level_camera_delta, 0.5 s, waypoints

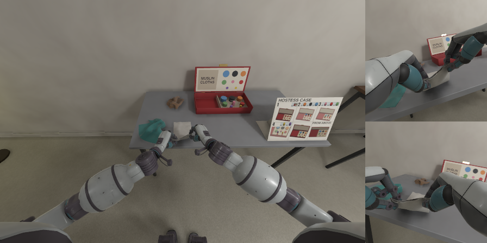R 55 627 446, -43 82 37, 1 -41 91, 0, tips 22 54 153, 24 75 154, 9 56 79. L -48 645 428, 44 77 46, 2 50 -87, 0, tips 21 -45 154, 25 -64 155, 8 -56 79. Base. Head 0 48. Camera 732, 0 74 67, 100 0 0

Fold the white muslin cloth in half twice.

R501488538482500500501t500510497i501490497m500500501 L500470541479500500500t502482494i503517494m500500499 B500500500 E500500
